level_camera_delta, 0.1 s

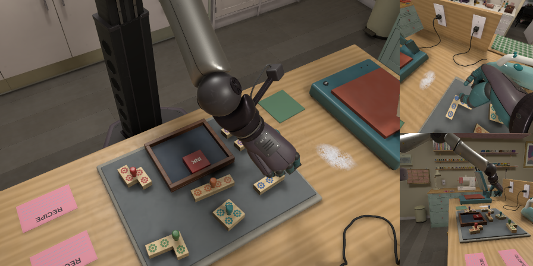R 177 619 450, 31 86 39, 62 13 -77, 12, tips 15 27 124, 15 65 125, 6 44 74, -10 40 66, -21 39 60. Camera 767, 0 77 64, 100 0 0

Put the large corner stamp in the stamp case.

R503535511500500500499t500500501i500501500m500500500r500500500l500500499
